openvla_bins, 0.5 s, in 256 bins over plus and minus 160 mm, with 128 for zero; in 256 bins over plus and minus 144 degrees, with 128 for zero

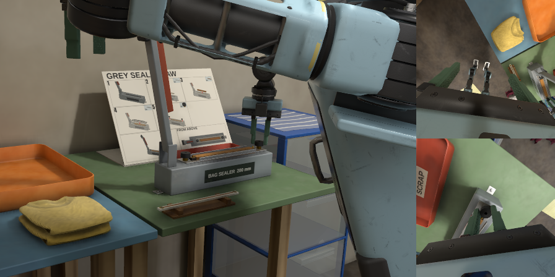R 149 4 1495, -6 97 23, 98 10 -16, 24. L -205 -152 872, -4 97 23, 13 -22 97, 110. Base. Camera 441, 4 -97 -23

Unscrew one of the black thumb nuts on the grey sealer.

128 128 128 132 72 115 42 128 128 128 128 128 128 255 128 128 128
